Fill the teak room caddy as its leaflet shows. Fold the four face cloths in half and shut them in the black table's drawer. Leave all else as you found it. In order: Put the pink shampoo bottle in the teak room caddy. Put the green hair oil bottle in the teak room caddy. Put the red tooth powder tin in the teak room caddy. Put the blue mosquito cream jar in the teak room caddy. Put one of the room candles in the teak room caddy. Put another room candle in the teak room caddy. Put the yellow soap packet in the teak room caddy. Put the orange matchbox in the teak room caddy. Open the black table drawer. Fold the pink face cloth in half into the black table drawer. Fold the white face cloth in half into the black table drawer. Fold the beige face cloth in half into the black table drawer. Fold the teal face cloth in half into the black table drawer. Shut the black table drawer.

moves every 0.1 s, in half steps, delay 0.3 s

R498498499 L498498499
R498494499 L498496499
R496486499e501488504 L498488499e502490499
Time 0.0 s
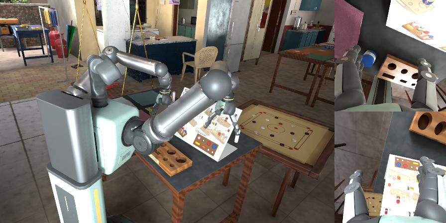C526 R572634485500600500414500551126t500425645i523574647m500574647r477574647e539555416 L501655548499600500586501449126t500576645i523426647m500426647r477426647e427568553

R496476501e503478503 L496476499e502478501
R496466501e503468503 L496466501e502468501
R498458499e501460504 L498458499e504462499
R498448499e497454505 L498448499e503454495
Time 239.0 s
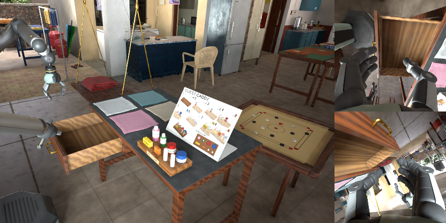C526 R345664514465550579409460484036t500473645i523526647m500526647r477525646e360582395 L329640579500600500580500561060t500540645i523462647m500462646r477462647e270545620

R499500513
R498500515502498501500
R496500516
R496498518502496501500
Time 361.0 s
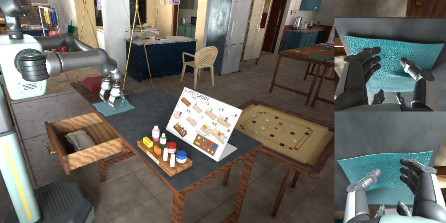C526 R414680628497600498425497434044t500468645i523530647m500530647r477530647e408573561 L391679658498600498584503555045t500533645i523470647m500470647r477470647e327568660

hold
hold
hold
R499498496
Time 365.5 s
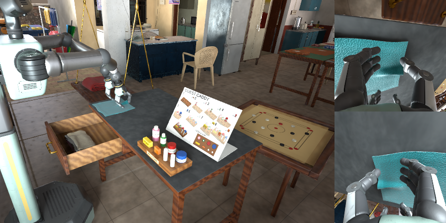C526 R427676637523596517424529442045t500468645i523531647m500531647r477530646e412572558 L403676669523596518576471558045t500532645i523469646m500469647r477469647e322568662

R529516523508500490500e481538507 L533516516510500489500
R521518517506500492500 L526516512508500492500
R516512512504500493500 L519512510504500493500
R505504505 L507506504
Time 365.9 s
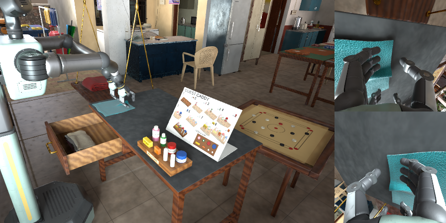C526 R434678644534590526428543445045t500468645i523531647m500531647r477530646e411577558 L412677674533591526572458555045t500532645i523469646m500469647r477469647e323571662

R499500498
R501498496502500499500
hold
hold
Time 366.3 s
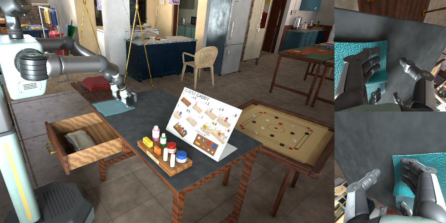C526 R437680647538588528430547446045t500468645i523531647m500531647r477530646e408582560 L415680676537589528570454554045t500532645i523469646m500469647r477469647e325574661

hold
L499500498
R497500497
R499502496 L499502496
R499504496 L499502496
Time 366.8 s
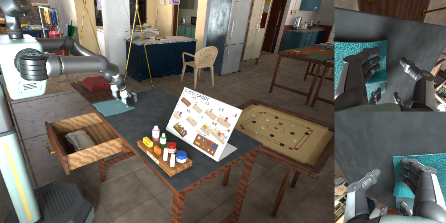C526 R438680647538588528430547446045t500468645i523531647m500531647r477530646e408582559 L415680676537589528570454554045t500532645i523469646m500469647r477469647e325574661

R499502496 L499502496
R499502496 L499502498
Rr500501501 L499504498r500501500
R501502496
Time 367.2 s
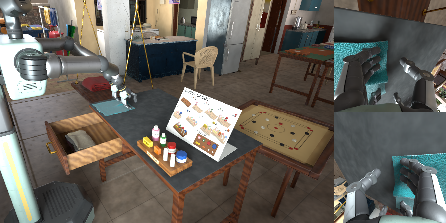C526 R437681647538588528430547446045t500468645i523531647m500531647r477530646e408582560 L415681676537589528570454554045t500532645i523470646m500469647r477469647e325575660

hold
Li500499501
Lr500499500
Rr500502500
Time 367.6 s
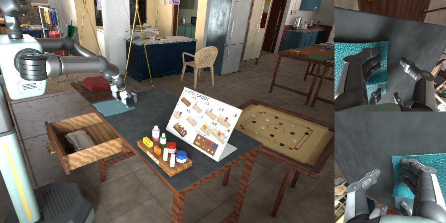C526 R437681647538588528430547446044t500468645i523530647m500530646r477530647e407582560 L415681676537589528570454554044t500532645i523470646m500470646r477470646e325575660

L499502498502500499500
R502502493 L498502501m500499501
R504502491i500501500 L497502503i500498501m500498501r500499501
R507502488r500503501 L495502505
R509502487m500502500 L492502508
R509502487 L490502509
R507502488r500503501 L490502509i500498500r500499500
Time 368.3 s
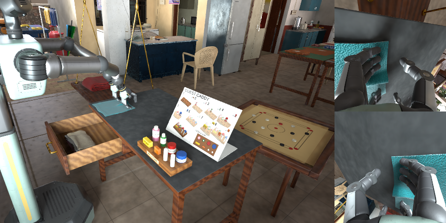C526 R438681646537588529430547446044t500468645i523530646m500530646r477530646e409582559 L415681676537588528570453554044t500532645i523470647m500470647r477470647e325575660

R509502485i500502500m500502501 L492502508
R509502485 L492502508
Lm500498500
Rr500503500
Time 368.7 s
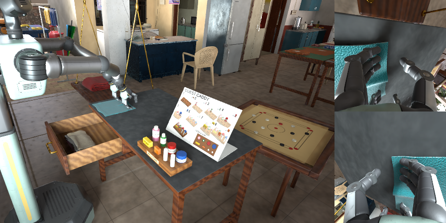C526 R439681645537588529430547447044t500468645i523530646m500530646r477530647e410582558 L414681677537588528570453554044t500532645i523470647m500470647r477470647e324575661

Lr500498500
hold
R502500493 L494500502
R502488491r500503501 L494488502i500498500
R499474490498500501500i500501501 L492474500501500502500
R489474490494500508500 L489474490494500510500i500499500m500499500r500499500
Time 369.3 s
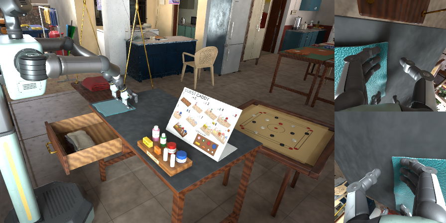C526 R439681645537588529430547447045t500468645i523531646m500531647r477531646e411581557 L414681678537588528570453554045t500532645i523470647m500469647r477469647e323575661

R479484485488500518500i500499500m500499499r500499499 L483482482488500518500i500501500m500501500r500501500
R469492477485500521500r500498499 L473490474485500521500
R459494469483500521500 L463492468485500521500
R452496467483500521500r500499500 L455496464485500521500
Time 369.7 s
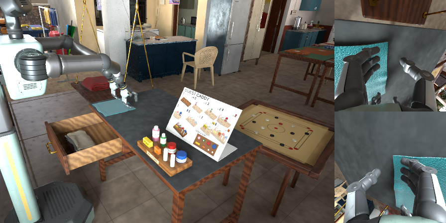C526 R438677643534591526428542445046t500468645i523532647m500531647r477533647e412579557 L411677677533591526572459555046t500532645i523468647m500468647r477468647e323572662

R449496464483500523500 L451498461483500521500
R452498465485500522500 L455500464483500521500
R457504468485500521500 L460504467485500521500
R461516471486500518500 L465514470487502520500
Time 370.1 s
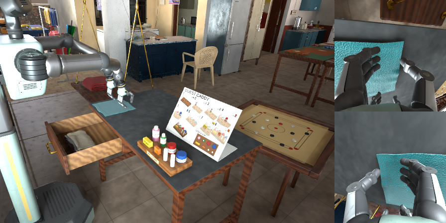C526 R429677637519597514423523440044t500468645i523531647m500530646r477531646e410577558 L403677670518597514577477559045t500532645i523469647m500469647r477469647e324570661

R466524472488500516500 L468524473488500518500
R474524478489500513500 L476524477491500513500
R481516484492500510500 L481518482494500508500
R487508489497500505500 L489508490495500505500
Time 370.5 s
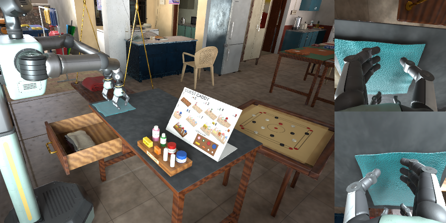C526 R419680630503600502421503439044t500468645i523531647m500530646r477531646e408580560 L393680663502600502579497561045t500532645i523469647m500469647r477469647e326571660

L497502495499500502500
hold
hold
hold
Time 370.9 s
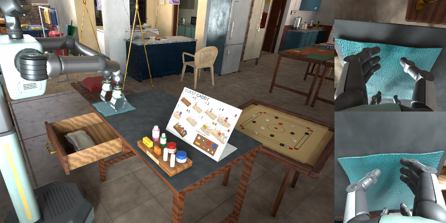C526 R416682628498600498421498439044t500468645i523531647m500530646r477531647e405582561 L391682661498600499579503561045t500532645i523469647m500469647r477469647e328573659

hold
R498498494
R498500492
hold
R498498494
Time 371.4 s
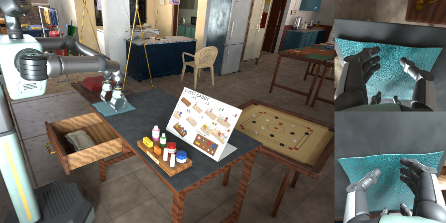C526 R416683628498600498421498439044t500468645i523531647m500530646r477531647e405582561 L391683661498600499580502561045t500532645i523469647m500469647r477469647e328573659

hold
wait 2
R497502497 L498500494
R495504497 L498504492
R495504495 L498506494
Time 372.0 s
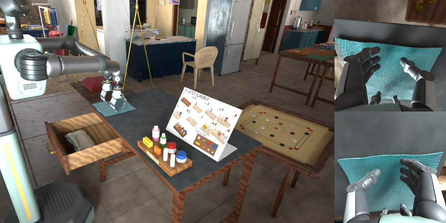C526 R416683628498600498421498439044t500468645i523531647m500530646r477531647e406582561 L391683661498600499580502561045t500532645i523469647m500469647r477469647e328573659

R498504494 L499504496
R498504494 L499504498
R498504494 L499504498
R498504494 L499504498
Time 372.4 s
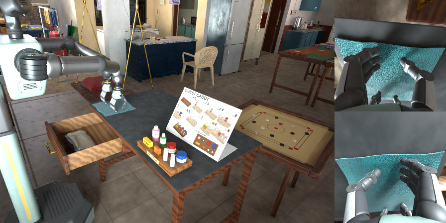C526 R416684628499600498421498439045t500468645i523531647m500530646r477531647e405583561 L391684660498600499579502561045t500532645i523469647m500469647r477469647e328573659

R499504496 Lt500500501i500501500
hold
R498504494 Lr500501500
Ri500499500m500500501
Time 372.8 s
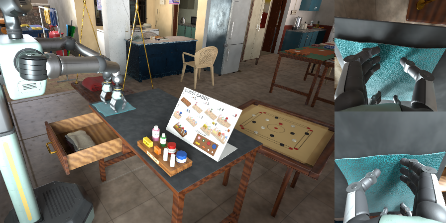C526 R416684628499600499421498439045t500468645i523531647m500530646r477531646e405583562 L391684660498600499579502561045t500532644i523469647m500469647r477469647e328574659

Lt500501500
Lm500501499
hold
Rm500501500
Lm500501500
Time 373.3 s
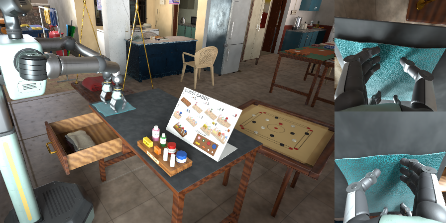C526 R416684628499600499421498439044t500468645i523531647m500530647r477531646e405583562 L391684660498600499579502561045t500532645i523469647m500469646r477469647e328574659

Rt500503500i500496500m500496500r500497500 Lt500497500i500504500m500503500r500504500
Rt500505500i500495500m500495500r500495500 Lt500495500i500505500m500504501r500505500
Rm500495500 Li500505500
Rt500501500i500495500m500494500r500495500 Lt500495500i500505500m500505500r500505500
Ri500495500m500494500r500495500 Lt500500499i500506500m500506500r500505500
Ri500495500m500494500r500495500 Lr500506500
Ri500494500m500494500r500494500 Li500506500m500506500
Rt500501500i500494500m500494500r500494500 Li500506499m500507499r500506499
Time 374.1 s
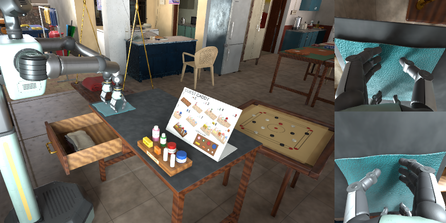C526 R416684628499600499421498439040t500468645i523527647m500526647r477528647e405583562 L391684661498600499580502561041t500531645i523473647m500472647r477472647e328574659

Rt500501500i500494500m500493500r500494500 Lt500500501i500507499m500507499r500506499
Rt500501500i500493499m500493499r500493499 Lm500507499r500506499
Ri500493499m500492499r500493499 Li500506500r500505500
Rt500501500i500493499m500492499r500493499 Li500505500m500506500r500505500
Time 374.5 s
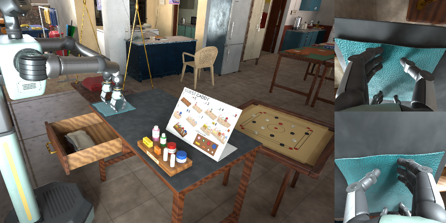C526 R415684628499600499421498439037t500467645i523523647m500522648r477525647e404583562 L390684660498600499580503561040t500533645i523476647m500475647r477475647e328574659

R501504498i500494499m500493499r500493499 Lt500501500i500506500m500506500r500505500
Ri500494500m500493500 Li500507500m500506500r500505500
Ri500495500m500493500r500494500 Li500507499m500508499r500506500
Ri500495500m500493499r500494500 Li500508499m500503499r500506500
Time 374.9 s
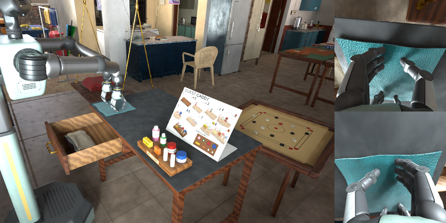C526 R415684628498600498421498439032t500466645i523518647m500516647r477521647e404583562 L390684660498600499580502561035t500532645i523481647m500479647r477480647e328574659

Ri500494500m500497499r500494500 L502504499i500508499r500506500
Ri500494499r500493499 Li500507499r500507499
Ri500493499r500493499 Li500507499r500507499
Ri500493499r500497499 Li500507499r500503499
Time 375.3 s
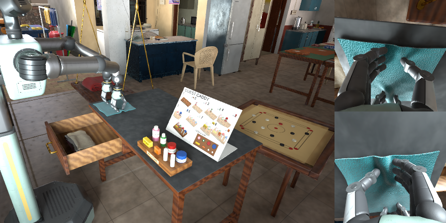C526 R415684628498600498421498439027t500466645i523512647m500511648r477516647e404583562 L390684660497600499579503561034t500533645i523486647m500481648r477485647e328574659

Ri500494500 Li500507499
Ri500494500 Li500507499
Ri500496499m500498499 Lt500496499i500504498m500503499r500504499
Rt500507498i500496497m500495498r500494498 Lt500490498i500507497m500506498r500507498
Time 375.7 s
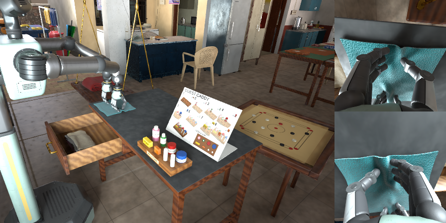C526 R415684628498600498421498439026t500466645i523507647m500511647r477514648e404583562 L390684660498600499580503561034t500533645i523490648m500482647r477488648e328574659

R501504498t500514497i500493496m500492497r500491497 L502502499t500484496i500510495m500509497r500510496
Rt500518495i500492496m500491496r500489496 L502502499t500484496i500510496m500509497r500509496
Rm500493497r500490497 Lt500486497i500509497m500508498r500508498
Rt500511497i500494498m500494498r500491497 L497502497t500491498i500507498m500506499r500505499
